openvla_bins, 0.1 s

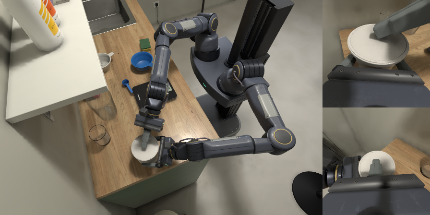R -69 153 756, -22 97 11, -95 -24 21, 0. L -62 198 822, -87 13 48, 15 -85 50, 104. Camera 851, -6 -52 -85

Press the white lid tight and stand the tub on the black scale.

128 129 130 128 128 128 0 128 128 128 128 128 128 229
